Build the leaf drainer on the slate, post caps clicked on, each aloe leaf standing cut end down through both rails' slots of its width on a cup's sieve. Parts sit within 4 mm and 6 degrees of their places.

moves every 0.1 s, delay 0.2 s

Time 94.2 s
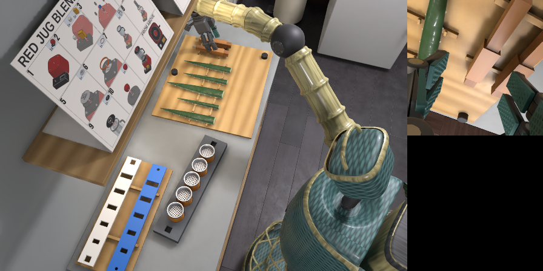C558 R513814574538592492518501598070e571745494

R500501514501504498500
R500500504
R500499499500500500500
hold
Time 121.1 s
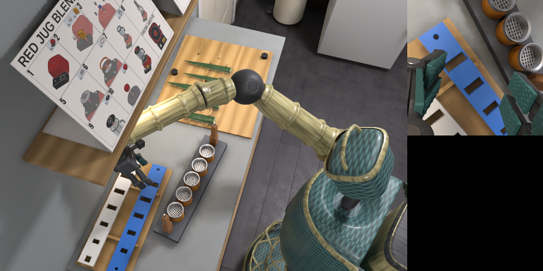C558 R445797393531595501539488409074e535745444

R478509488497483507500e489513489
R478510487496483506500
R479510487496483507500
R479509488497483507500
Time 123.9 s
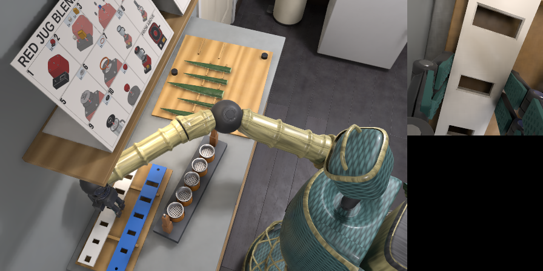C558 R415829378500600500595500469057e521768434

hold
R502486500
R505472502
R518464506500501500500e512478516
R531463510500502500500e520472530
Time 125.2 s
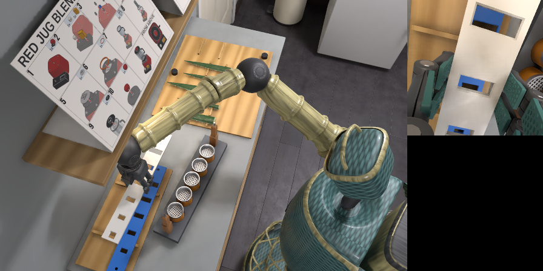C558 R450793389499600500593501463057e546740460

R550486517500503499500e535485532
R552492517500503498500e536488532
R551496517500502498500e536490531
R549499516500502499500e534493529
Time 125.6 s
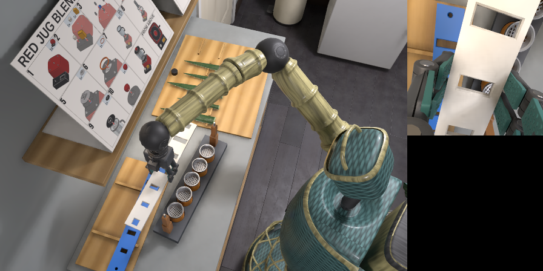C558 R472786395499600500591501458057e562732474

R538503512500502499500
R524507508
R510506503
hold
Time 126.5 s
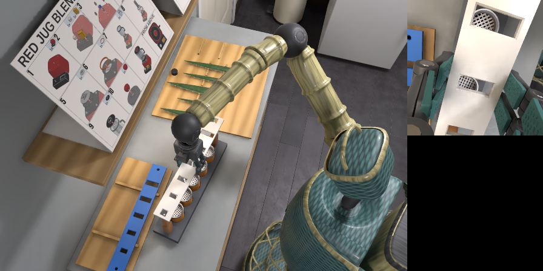C558 R490788401500600500590500456057e574730485

R499513499e495509504
R499512499499499500500
R499511499
R500511500500500500500
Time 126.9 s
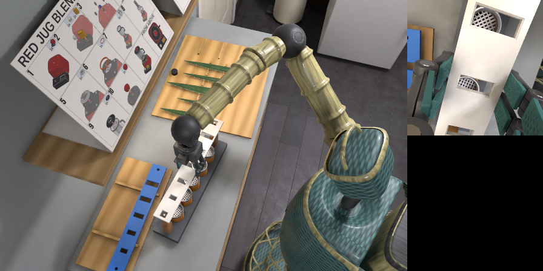C558 R489793400500600499590499457057e572733486

R501516500
R500521500
R499523499e494510503
R500523499e493511504
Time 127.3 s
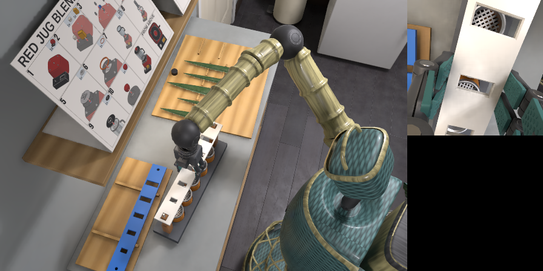C558 R489800400501600499590499457057e571735487

R500521500e494509503
R500518500
R500511500
hold
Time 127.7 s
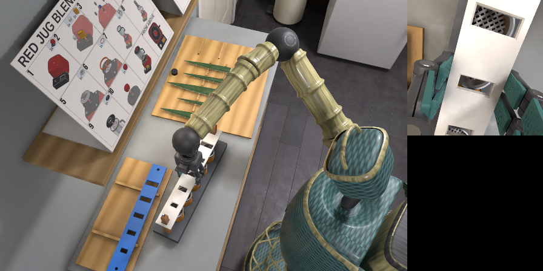C558 R489810400501600499590499457057e569739488

hold
R500501500500500500517
hold
hold
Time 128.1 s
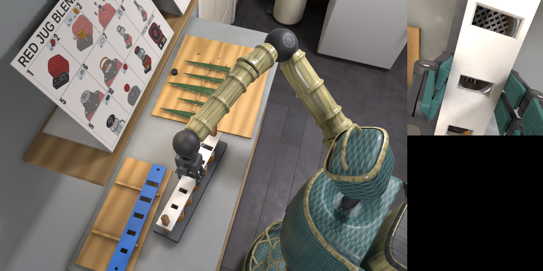C558 R489812400501600499590499457057e569739488

hold
hold
hold
R500488500
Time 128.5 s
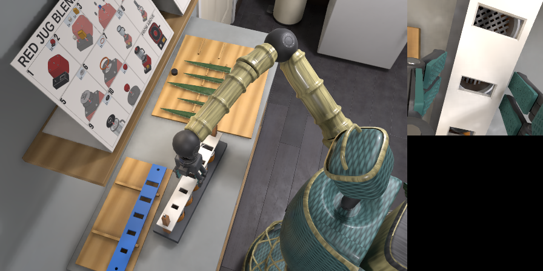C558 R489812400501600499590499457074e568740488

R498476498
R489470492e496491488
R478471485500498500500e486494481
R467478479500497500500e476496473
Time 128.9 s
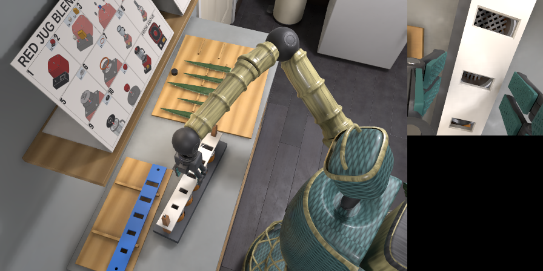C558 R488805400500600499590499457074e569736485

R462487474501497501500e470499467
R459495472501497501500e467504465
R459502472500497501500e467508465
R459509473500497501500e468511466
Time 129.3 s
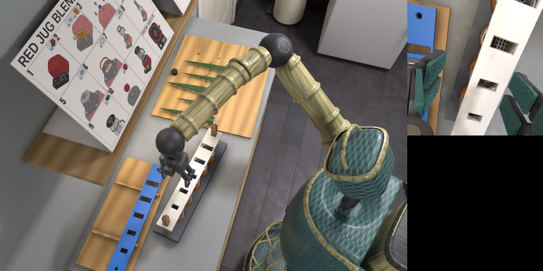C558 R474796390500600500592500461074e556736472

R461514473500497501500e468514466
R463521474500497501500e470517468
R465527476500497501500e472519470
R468530478500498501500e474521472
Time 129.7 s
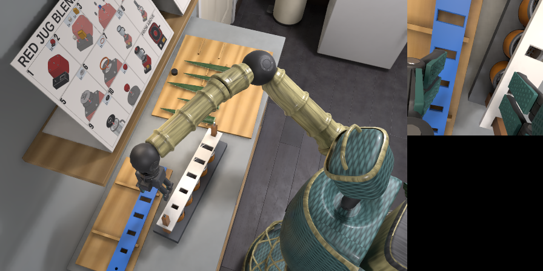C558 R456800379501600500594499465074e542742457

R471530480500498501500e477521475
R480526486e484517483
R490521492500499501500e491512493
R497512498
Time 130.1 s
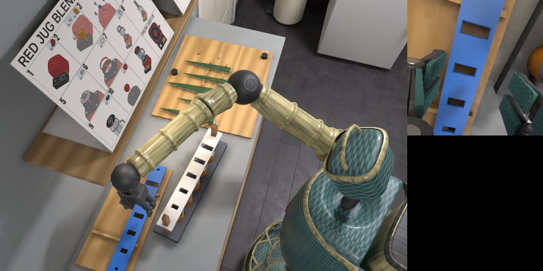C558 R442813370501600500595499468074e532751446

hold
hold
hold
hold
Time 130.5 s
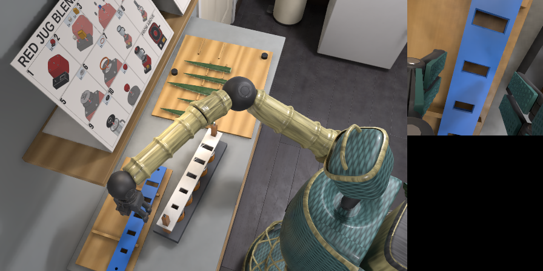C558 R440817369500600500595500468074e531752446

R500500500
R500507501500500500496
R500519501
R500526501500499500500
R501527500e495512503
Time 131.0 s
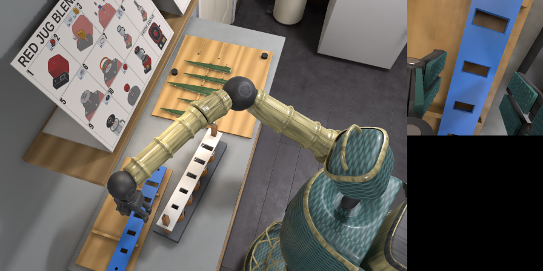C558 R440819369500600500595500468071e531754447

R501519500e496510503
R500508500
R500501500
R501500500500500500479
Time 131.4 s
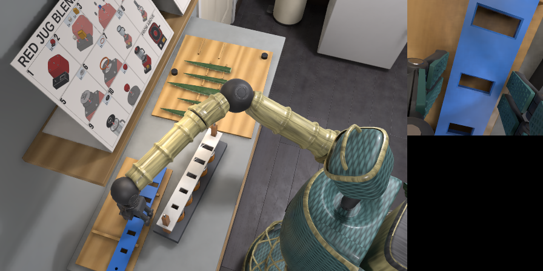C558 R441829369500600500595500469070e529757447

R500500500
hold
hold
hold
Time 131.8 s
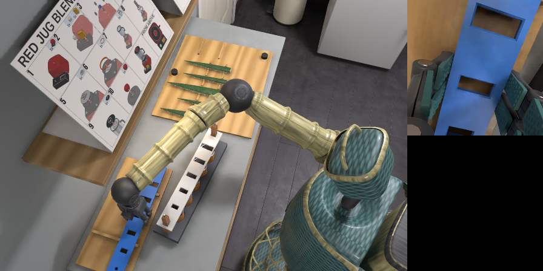C558 R440829369500600500595500469057e529757448

hold
R501486500500500500490
R503472502
R510460507500501500500e512481507
R518456512500502500500e517479515
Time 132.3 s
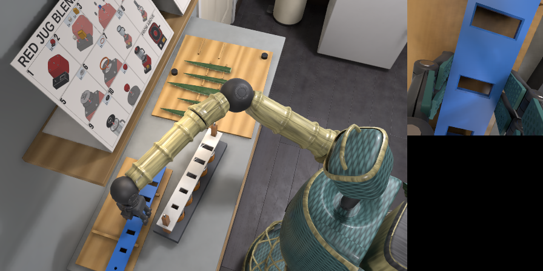C558 R441824370500600500595500469057e531754447

R523455516500503500500e522476519
R527456517500503499500e524475520
R528457518500503499500e525476520
R529459520500503499500e528477521
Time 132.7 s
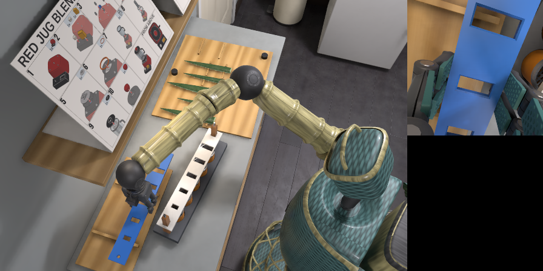C558 R451804376500600500594500466057e540744455

R534464523500503499500e530479525
R538470525500503499500e533482529
R541479528500503499500e535486533
R543488529500503499500e536490535
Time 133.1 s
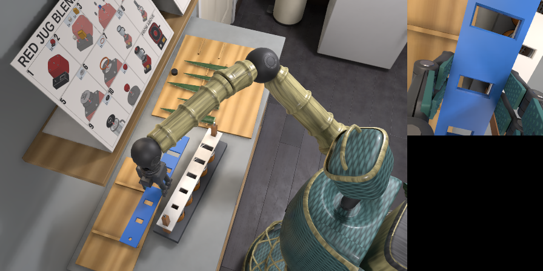C558 R466789385499600500592500461057e554734466

R543494530e536493535
R541499528500502499500e534496532
R531505521500502499500e526499524
R520509512e515502515
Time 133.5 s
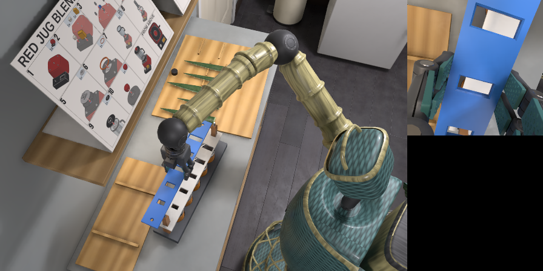C558 R484786397499600499591500458057e570731481

R509507505e506502507
R502502502500501499500e501501502
hold
hold
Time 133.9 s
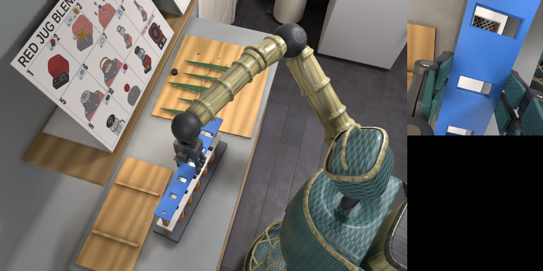C558 R490788401500600499590499457057e574731485

R500502498500499500500
R499505498
R499508499
R500509499
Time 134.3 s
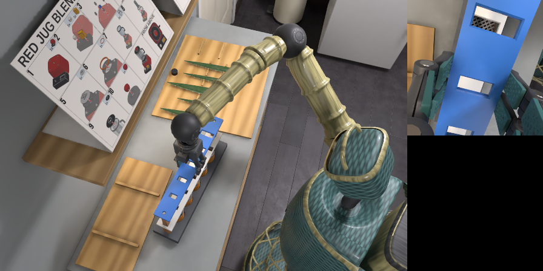C558 R490789401501600499590499457057e574732485

R500510499
R500509499
R500505500
R500501500
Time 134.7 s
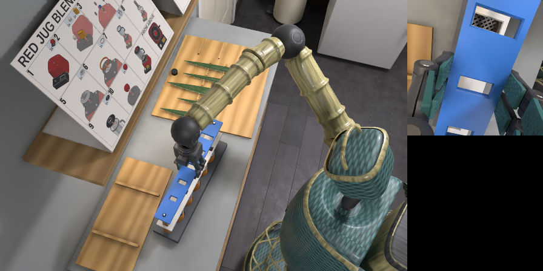C558 R489794400501600499590499457057e573733485

hold
hold
R500501500500500500517
hold
hold
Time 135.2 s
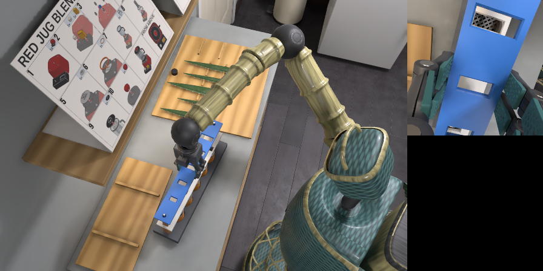C558 R489794400501600499590499457057e573733485

hold
R500499500
hold
hold
hold
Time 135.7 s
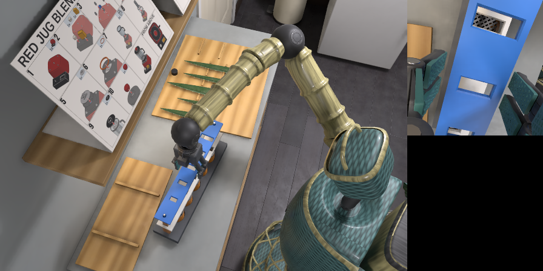C558 R489795400501600499590499457074e573733485

R500487500e501498500
R501474503500501500497e506494499
R509474517500507500500e519491507
R517481532500513500496e531492517
R521489544500516500500e538496524
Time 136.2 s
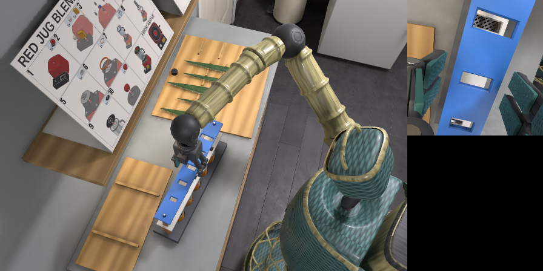C558 R490788402501600499590499455071e577731487

R523497547501518500497e541499525
R524500547501518500500e542501525
R524501547501518499497e542503524
R525501549501519499500e542504522
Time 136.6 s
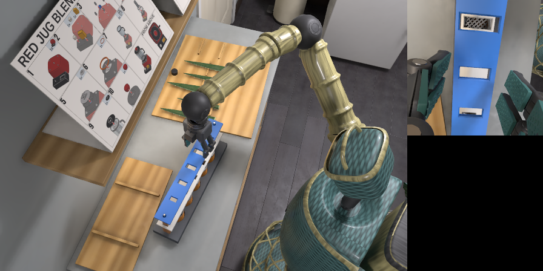C558 R500784421500600499575500434066e595730498

R524502549501519500500e543506521
R524503548501519500500e542507519
R524503547501518500495e541508517
R524505547501518499500e540510516
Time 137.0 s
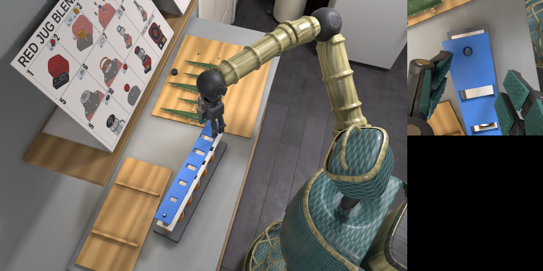C558 R511785442500600499554500416062e614733507

R524506547501518499497e539511515
R524506547501518500500e539513514
R523507547501518500497e538514512
R523508547501518499500e536515511
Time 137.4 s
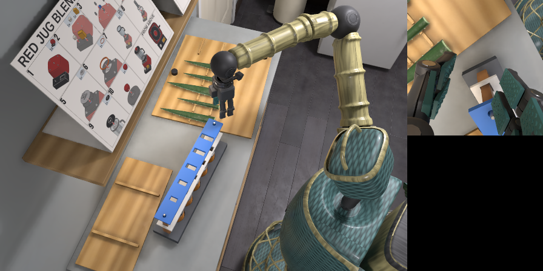C558 R522787463500600499528499404054e633738514

R523509546501518499500e535515510
R523510546501519500500e534517509
R523511546501518500496e533518508
R523512547501518499500e531518507
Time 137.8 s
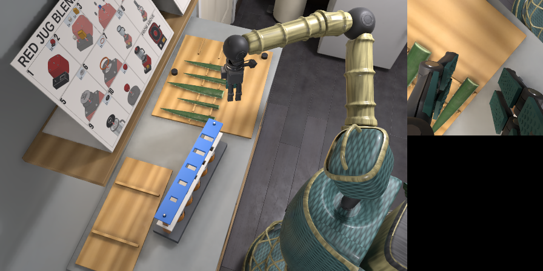C558 R533791484500600499500499400051e649746519

R523512546501518499500e529518506
R523513545501518500500e528519505
R523514545501518500497e527520504
R522515546501517499500e524520504
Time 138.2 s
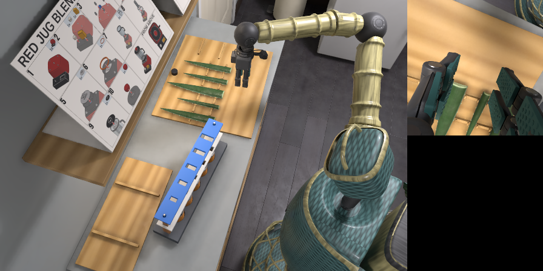C558 R544797505500600499472499404047e663754521

R522516546502517499500e523519503
R522517545502518499500e522520503
R522517544501518500500
R522518544501517500500
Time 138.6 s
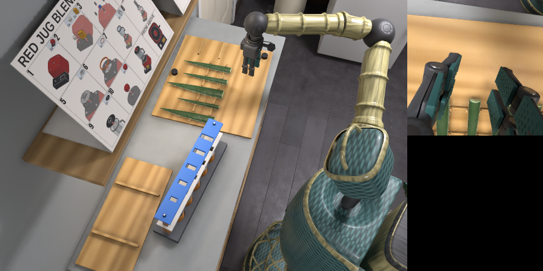C558 R554804526500600500447500415044e673764523

R522518544501517500500
R522518544501517500500
R521518543501517499500e513517501
R520517541501516499500
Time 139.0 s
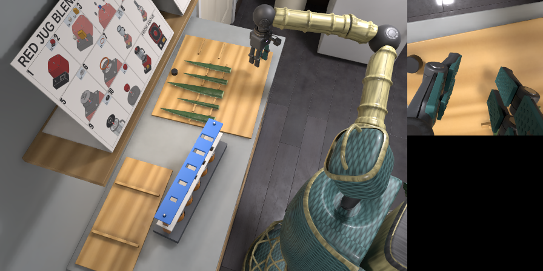C558 R564813545499600499426499432044e682771523

R518516537501514500500
R512514524501509500500
R506513512501505499500
R501508504
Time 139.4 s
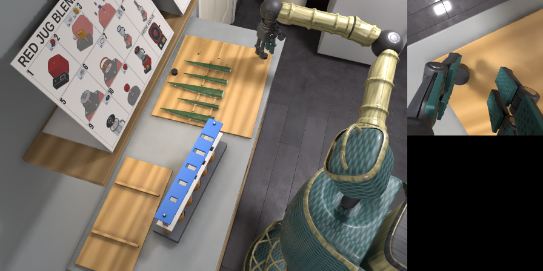C558 R573820563499600499413499451044e685777523

R499502500
hold
hold
hold
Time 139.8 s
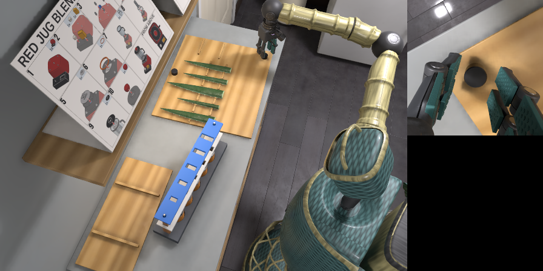C558 R574824565500600499412500453044e685777523

hold
R498498499
R498498498
hold
hold
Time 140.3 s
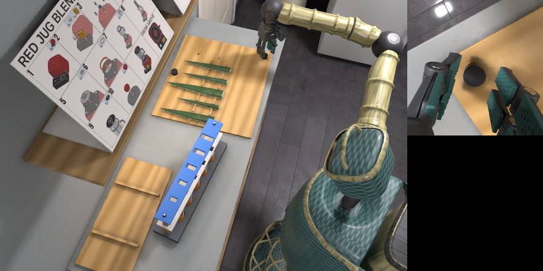C558 R574823564500600500412500453044e685777523

R501500500
hold
R499503500
R498510501
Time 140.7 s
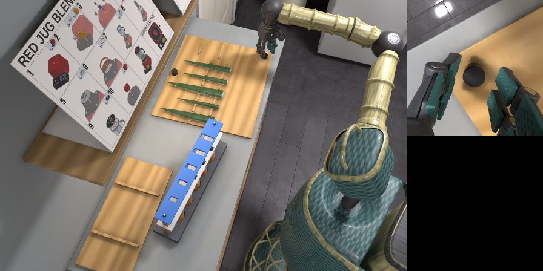C558 R574823564500600500412500453044e685777523

R498516502
R500516501
R500511499
R500505499
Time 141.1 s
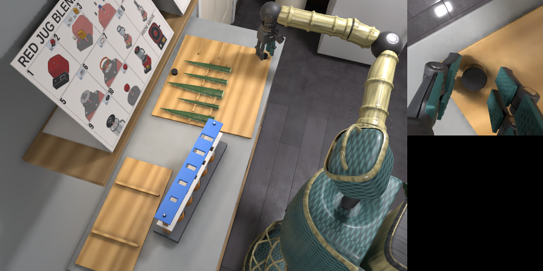C558 R574829565500600500412500453044e685778524

hold
hold
R500499499500500500478
hold
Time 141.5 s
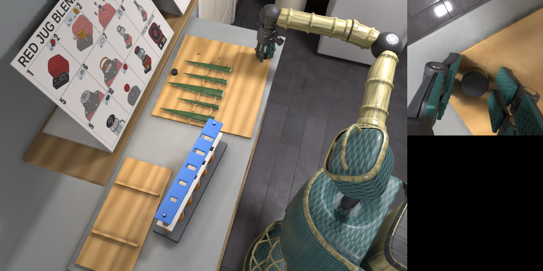C558 R574831565500600500412500453044e685779524

hold
hold
hold
R499499499501500500493
R499499499501500500504
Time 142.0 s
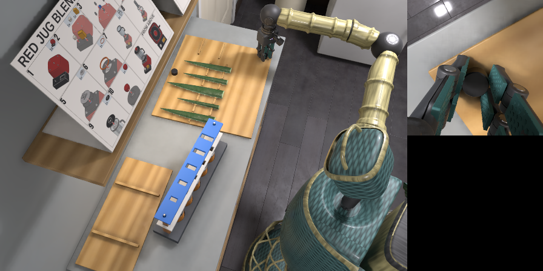C558 R574831565500600500412500453027e685779524

hold
hold
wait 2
R500489499e501501500
R499478497500501500500
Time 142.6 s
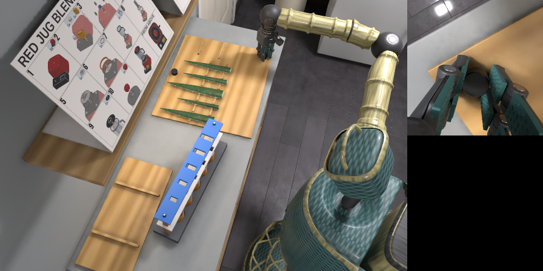C558 R573831565500600500412500453026e685779524

R493472486500504500500
R486471473500508500500
R480476462500511500500
R477482455500512499500e488486500
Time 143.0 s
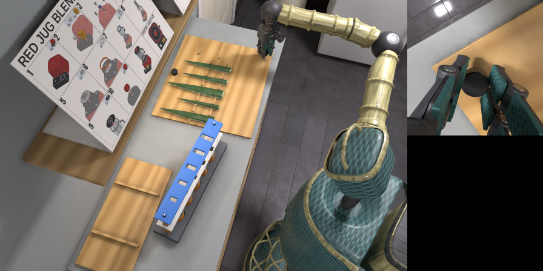C558 R572823563500600500410500456026e685777523

R477484454500513499500
R477485455499513500500
R477485454499513500500
R476485452500513500500e481479497
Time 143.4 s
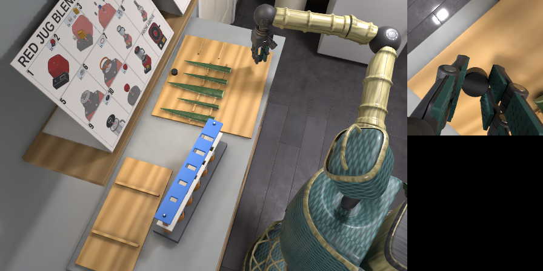C558 R562813542500600500403501475026e678767523

R476485452500513500500e480479497
R476485454500514500500e478476495
R476484454500514500500e477474494
R476484453500513500500e476474492
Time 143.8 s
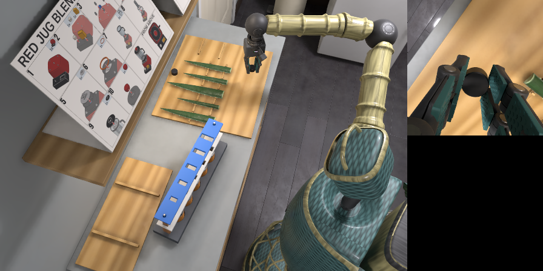C558 R551807522501600500400501495026e668757521

R476484453499513501500e475474491
R476485453499513501500e474473489
R476485453500513500500e472471487
R476485453500513500500e471472486
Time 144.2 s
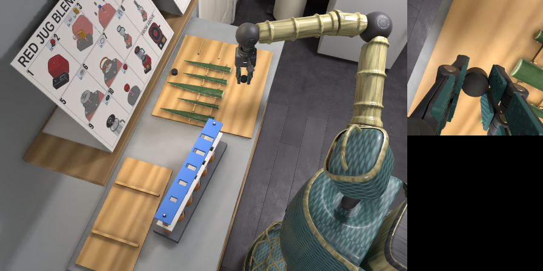C558 R540800501500600500401500515026e657744517

R476484454500514501500e471472484
R476484454500514501500e471472482
R476485454500513500500e470473479
R475485454500513500500e470473477
